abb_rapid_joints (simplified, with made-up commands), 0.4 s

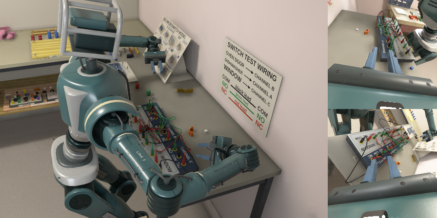R joints 88 83 -92 100 150 -92 25, 335 -299 1006, -30 82 -48, 33 56 76, 27. L joints 77 77 -85 81 157 -93 80, 401 332 996, -17 -92 -35, -98 18 0, 27. Torso joints 355. Base. Camera -98 -1016 1750, 31 76 -57, 93 -35 3
T_ROB_R: MoveAbsJ [88.3,83.3,-92.3,99.5,150.1,-91.7,24.7], v10, fine, tool0;
T_ROB_R: g_MoveTo 27.2;
T_ROB_L: MoveAbsJ [76.8,76.9,-84.6,81.3,156.8,-92.6,80.4], v10, fine, tool0;
T_ROB_L: g_MoveTo 26.6;
Set_torso [354.8];
Set_base [0.0,0.0,0.0];

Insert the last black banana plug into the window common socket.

T_ROB_R: MoveAbsJ [85.9,81.2,-93.9,91.6,155.7,-89.1,64.1], v100, fine, tool0;
